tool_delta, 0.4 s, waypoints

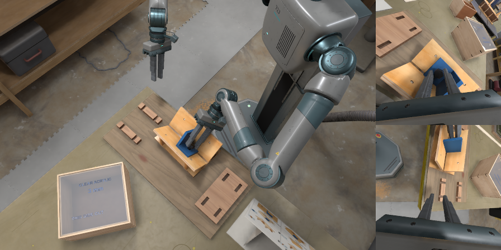R -123 1069 753, -7 87 -49, -64 -41 -64, 29. L 39 1155 457, -51 70 -50, -82 -57 3, 34. Base. Camera 1254, 1 90 43, 100 -2 0

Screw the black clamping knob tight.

R500500500 L500501501500499511466 B500500500
